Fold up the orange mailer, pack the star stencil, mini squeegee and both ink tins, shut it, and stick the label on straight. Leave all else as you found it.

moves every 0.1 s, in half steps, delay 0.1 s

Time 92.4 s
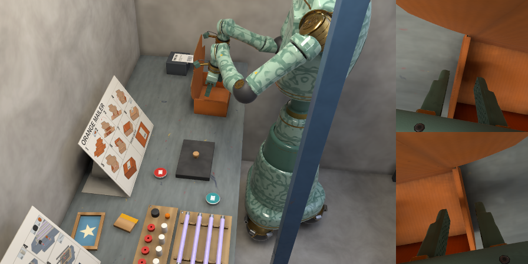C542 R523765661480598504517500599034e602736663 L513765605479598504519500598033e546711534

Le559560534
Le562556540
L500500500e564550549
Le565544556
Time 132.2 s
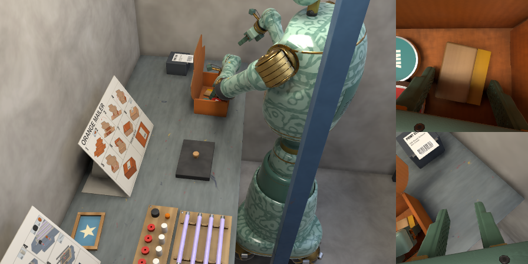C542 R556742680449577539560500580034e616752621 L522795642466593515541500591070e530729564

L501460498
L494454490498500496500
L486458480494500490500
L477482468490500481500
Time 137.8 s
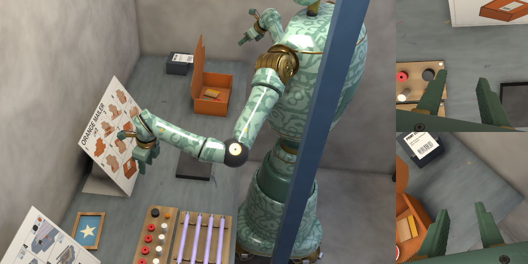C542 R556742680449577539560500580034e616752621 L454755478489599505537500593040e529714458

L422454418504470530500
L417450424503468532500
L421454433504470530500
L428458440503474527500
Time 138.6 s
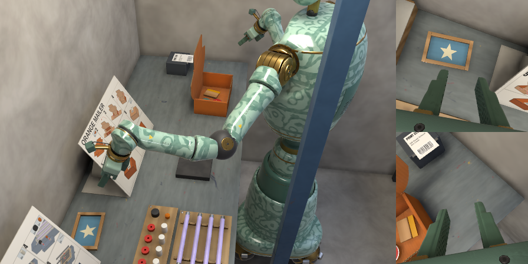C542 R556742680449577539560500580034e616752621 L425737450452588501501500600037e520709461

hold
L502500501500500500500
L502502501
hold
hold
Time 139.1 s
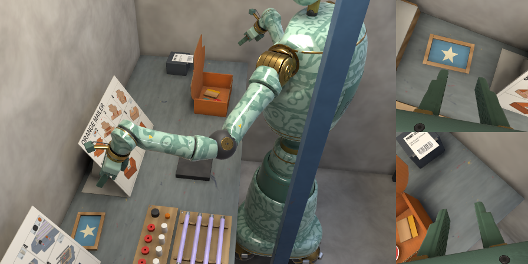C542 R556742680449577539560500580034e616752621 L424737450451587500500500600037e519709461

R500504500 L499502502
R500514500e497514498 L499512502e497514501
R500528500e492530498 L500528500e497530501
R499540502e493542500 L500540500e499540502
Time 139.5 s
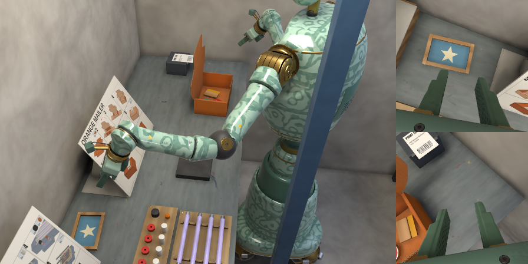C542 R556743680449577539560500580034e617753621 L424739450451587500500500600037e519710462

R499548502e502546501 L499548502e499544502
R500552500e509546501 L500554500e500548504
R501546498500500500500e503544499 L501548498e498544503
R500542500e496542500 L500540500e498542503
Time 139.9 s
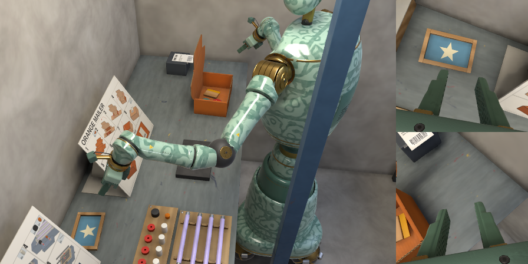C542 R555754680449577538560500580034e617763621 L424749450452588500500500600037e519720462

R500540500e493542500 L500538500498500499500e496540502
R500542500e497544501 L500542500e498542503
R500540500e495542501 L500540500e498544503
R500540500e495542501 L500540500e499544502
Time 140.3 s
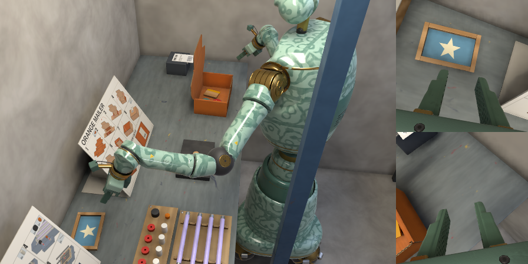C542 R555763680449577538560500580034e617772620 L424759450452588499500501600037e519729463

R500540500e493542500 L500540500e499542502
R502540501e494542499 L502540501e499544502
R502538501e494542499 L502538501e499544502
R500532500e486540501 L500532500502500501500e499540502
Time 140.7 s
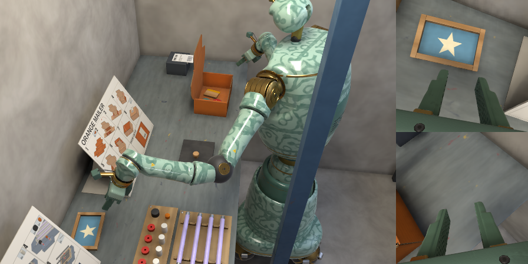C542 R556772680449577538560501580034e616782620 L424768450452588499500501600037e519739463

R501518498e477532500 L501520498e498530499
Re485516498
hold
hold
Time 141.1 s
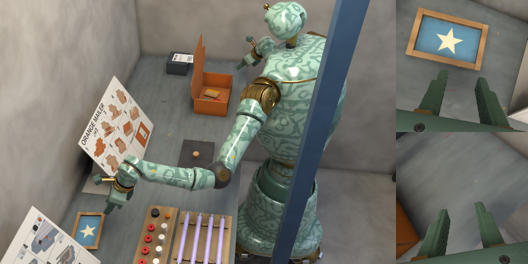C542 R556777680449577539561501580034e612789620 L424773450452588500500500600037e519746463

hold
hold
L483514509501500498500
L466526519
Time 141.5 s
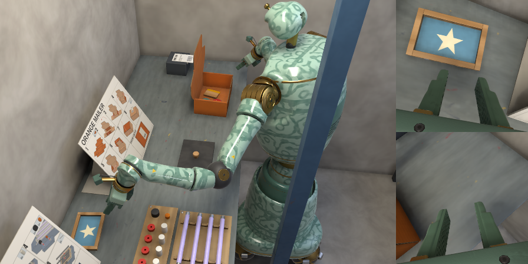C542 R556777680449577539560500580034e612789620 L424773450452588500500500600037e519745463

L455532522499500497500
L452536523500500496500
L455538522500500496500
L456540521
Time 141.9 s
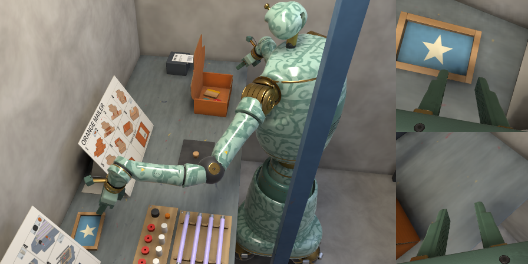C542 R556777680449577539561500580034e612789620 L415780455454589500500500600037e511741466

L461548515500500500500
L472554509501500498500
L483546506
L489530503
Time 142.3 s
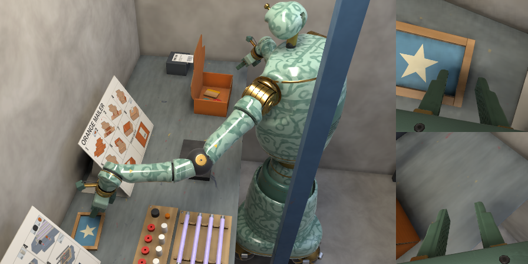C542 R556777680449577538560500580034e612789620 L407791458457590501500499600037e501740474

L496516502
L499504502499500502500
L500502500
hold
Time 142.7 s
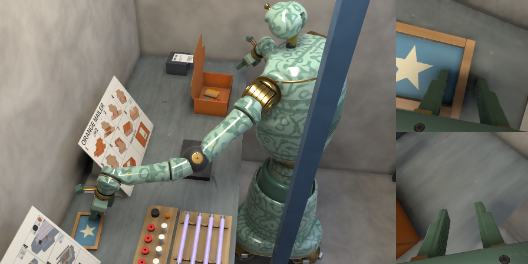C542 R556777680449577538560500580034e612789620 L406795459456590500500500600037e500741477

hold
L500502500500500500463
hold
L500502500
hold
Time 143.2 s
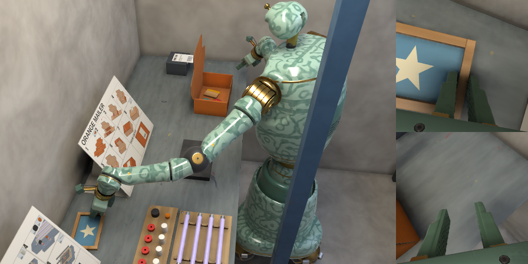C542 R556777680449577538560500580034e612789620 L406795459456590500500500600011e500741477

hold
hold
L500480500
L503456499
L515432497
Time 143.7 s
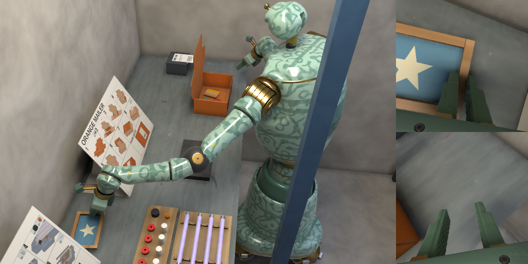C542 R556777680449577538560500580034e612789620 L406792459456590500500500600011e500741476

L531424499
L551438499501502498500e548508461
L571458497e559534469
L582468494
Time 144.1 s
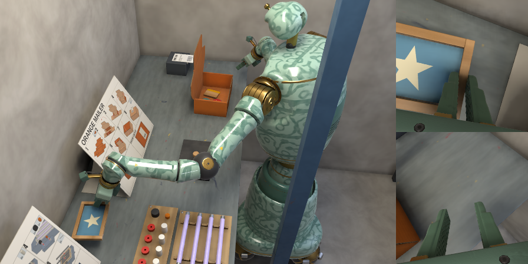C542 R556777680449577538560501580034e612789620 L414778458456590501501500600011e507739468

L586470492
L574478492
L551486495
L527494497
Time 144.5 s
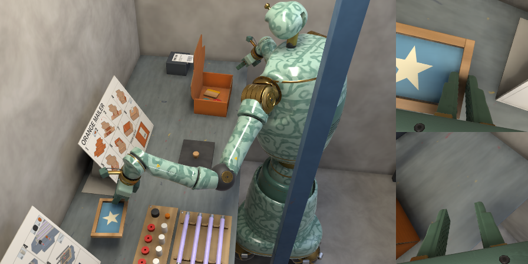C542 R556777680449577538560500580034e613788620 L431772457456590500501500600011e521748463

L510498499
hold
hold
L500498500
R500492500 L500492500
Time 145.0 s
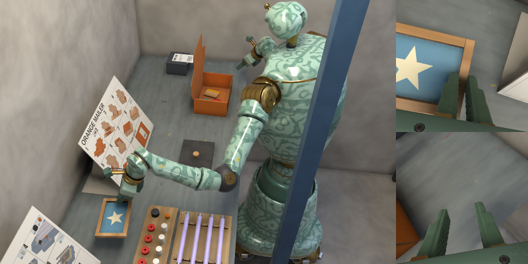C542 R556777680449577538560500580034e612788620 L433771456457590501501500600011e524749462

R500478500502500501500e500482500 L501480498e507476492
R500466500e511466502 L503466499499500502500e510456487
R503456499e506456501 L503454499e508446486
R503448499e491454499 L502448501e504444489
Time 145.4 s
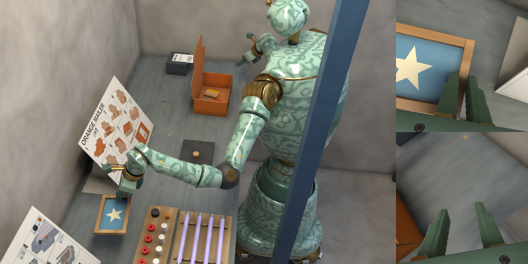C542 R556771680448576539560500580034e612785620 L433765456456590500501500600011e525743461

R500450500e491454499 L500450500e503448490
R500456500e500456500 L500456500e502452492
R502460501e506458501 L500460500e504454493
R502462501e509458501 L500460500e503456495
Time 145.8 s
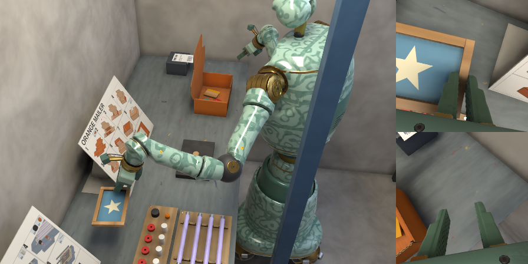C542 R556760680448576539560500580034e611774620 L433755456456590500501500600011e525732458

R500462500e509458501 L500460500e503456495
R500458500e504458500 L500458500e503454495
R500460500e506458501 L500462500e503454495
R500462500e506458501 L500460500e503454495
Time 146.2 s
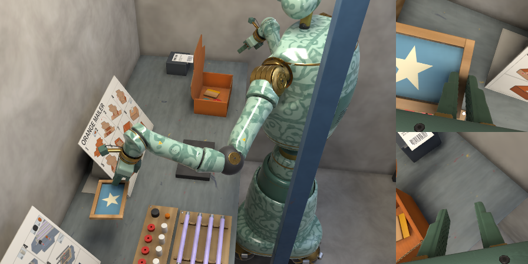C542 R556751680448576539560500580034e612765621 L433746456456590500501500600011e526721457

R500462500e507458500 L502460501e503456495
R500464500e509458501 L502464501e502456497
R500472500e518462501 L500470500e502458497
R502484501e516474500 L500482500e501470498
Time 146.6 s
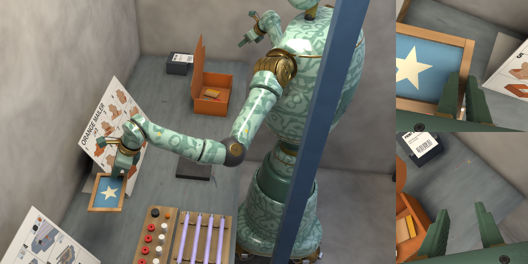C542 R555743680448576539560500580034e614755621 L433738456456590500501500600011e526711456

Re506490501
R500500500498500499500
hold
hold
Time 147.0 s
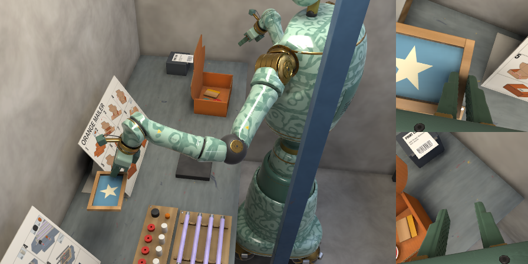C542 R556742680449577538560500580034e615752621 L433737456456590500501500600011e527708456

hold
L519510511500500496500
L541526526499504490500
L562540540498506487500
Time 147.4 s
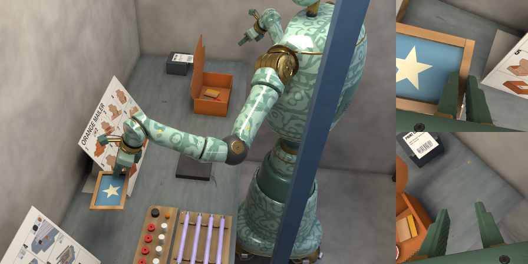C542 R556742680449577538560500580034e615752621 L436738458458591500501500600011e528708456

L576548548500508484500
L581552551501508482500
L582554554501508482500
L576550565500508484500
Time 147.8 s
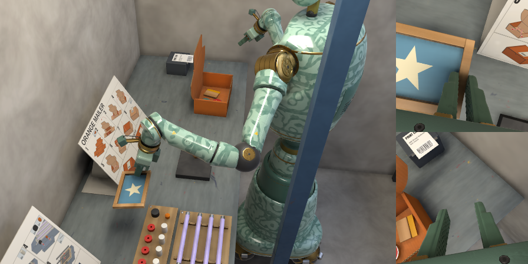C542 R556742680449577538560500580034e615752621 L453749468468595501506501600011e537715454

L568544574500508484500
L555536585501506487500e506502501
L543530594502504489500e491500504
L534524601501504491500e472492505
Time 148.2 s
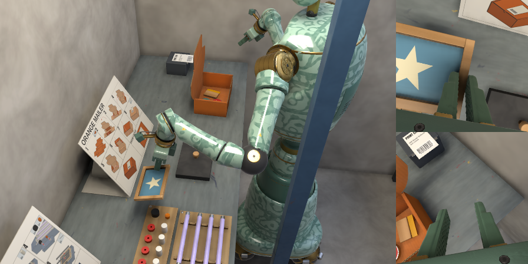C542 R556742680449577539560500580034e616752621 L466758485478598502511501599011e543717453

L532520601500502493500e459486507
L529518602500502493500e450484510
L531520603502504492500e442484517
L533518602502504492500e438488524
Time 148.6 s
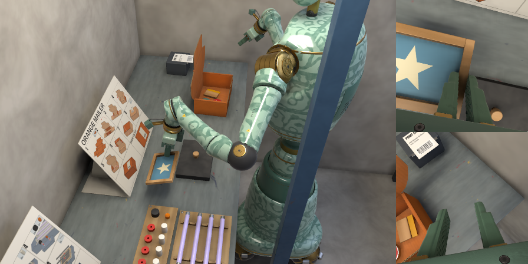C542 R556742680449577539560500580034e616752621 L475764510485599501513501599011e531713456

L537514600501502494500e440496532
L543508598500504496500e449512540
L549504595501506498500e463528548
L554500594503506499500e471540555
